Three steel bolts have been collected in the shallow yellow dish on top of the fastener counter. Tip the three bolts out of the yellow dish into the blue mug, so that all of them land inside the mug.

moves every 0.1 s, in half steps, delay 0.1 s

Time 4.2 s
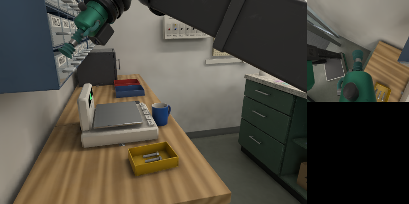C519 R469508341452569446422495563040e509484351

hold
R504510509502502499500
R509526525504502498500
R513544540514506498500
R515554550527510497500
R516552547533512496500
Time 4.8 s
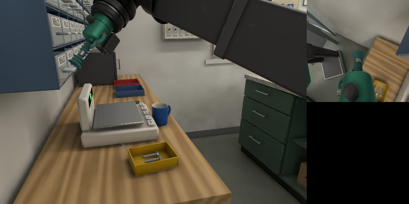C519 R471515347451573453424491565040e511487354

R517546543535512496500
R513542540537512495500
R512538536538512497500
R511536535540512496500
R513534534538512497500
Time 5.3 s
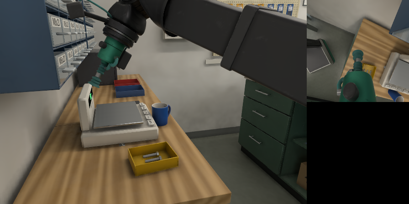C519 R474526358450585484431472566040e515492350

R513534534538514497500
R513536536538514497500
R512536538538512497500
R513540540538512497500
R516550547536512497500
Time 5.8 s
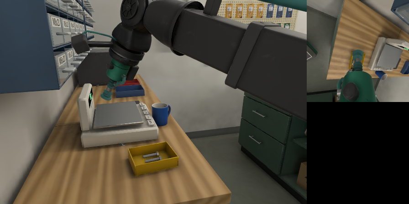C519 R477535367453587518436453561040e517500343

R519560559533514496500
R522572571523512497500
R525578576512510497500
R527580578504508494500
R526580574498506490500
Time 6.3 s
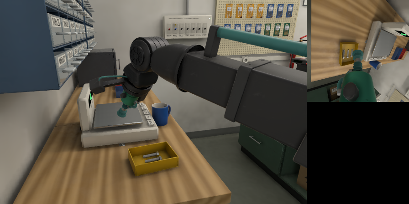C519 R483553384459582540441443557040e520516346

R523582573493506488500
R522584569489506485500
R522586565487506486500
R521590563488506488500
R518580551490506491500
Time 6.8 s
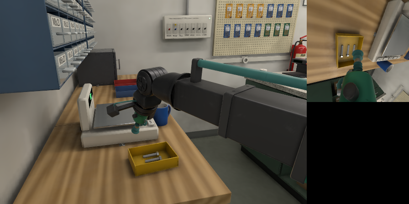C519 R489575402470589535438454564040e519531365

R513564536493504494500
R506542519
hold
hold
R502498499
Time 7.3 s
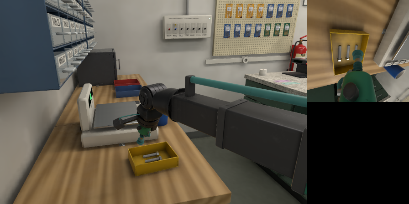C519 R491587409474591532438459567040e519542374

hold
hold
R497512508493502494500
R495524513484502489500
R493534518477500482500
R495538518472500477500
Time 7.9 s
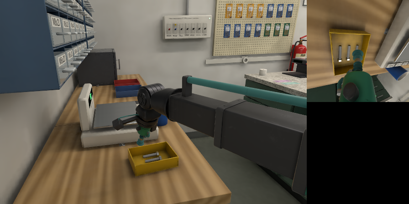C519 R490589410478594527437465569040e517543377

R496540515469500474500
R498544510470502476460
R498552505476502480500
R499558503484500488500
R500552500490500493500
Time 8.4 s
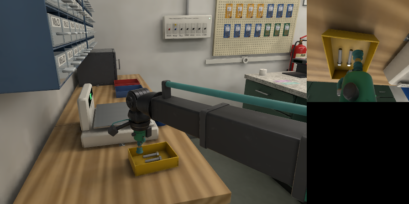C519 R489600413497600504434495575040e506550392

R500542500
R500528500500500500500
R500520500
R500514500
hold
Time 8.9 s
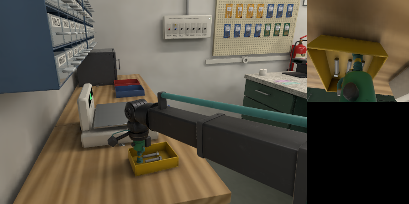C519 R489609413500600500433500575000e504558394

hold
R499494503
R499474507500500500500
R500442520502504504500
R501420532503508507500
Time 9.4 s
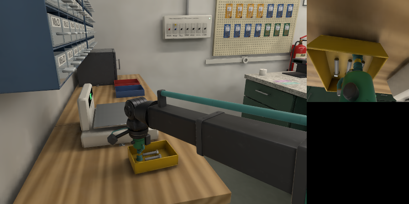C519 R489606414500600500434500575000e505557394

R500408550506512515500
R499408562510516518500
R500410570511520521500
R502414575513522520500
R504420579514522522500
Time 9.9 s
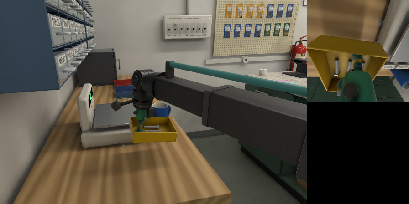C519 R489584429485599508446485583000e509538403

R505426581516522521500
R505426585517522523500
R507432586518522521500
R509434590520524520500
R510438592520524522500
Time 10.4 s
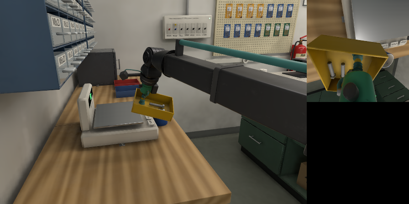C519 R490567448471593524465466587000e517524415

R510446592522524521500
R510450594522524521500
R512456591521524519500
R513462590522524521500
R514468588522524521500
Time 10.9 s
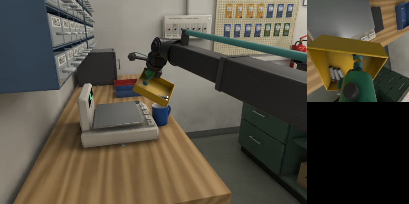C519 R493552474462578550495444583000e522517427

R516474587523522523500
R517480584521522523500
R517488580521520523500
R519492579522520525500
R516498576524520524500
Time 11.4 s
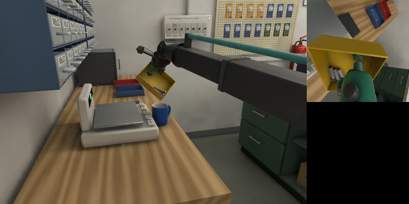C519 R497547496460558571523431569000e527520438

R511508576524518520500
R506516578522516516500
R501520567516510511500
R496518550
R497510528
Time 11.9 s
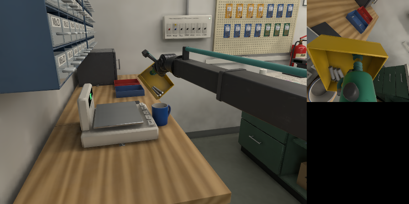C519 R499550515462538585541425552000e527532450

hold
hold
hold
hold
hold
R502498495508500503500
